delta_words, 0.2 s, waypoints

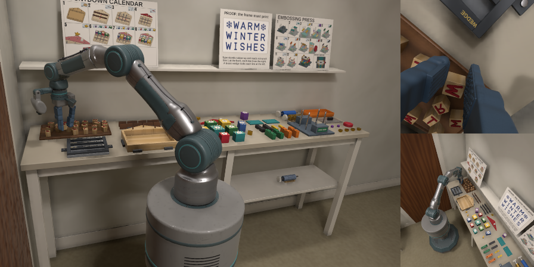R -565 547 1261, 0 100 1, -67 0 -75, 23. Base. Camera 609, 3 38 92, 100 -9 0

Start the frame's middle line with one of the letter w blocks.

R right 31 up 4 near 9 cw 25 close 4 B500500500
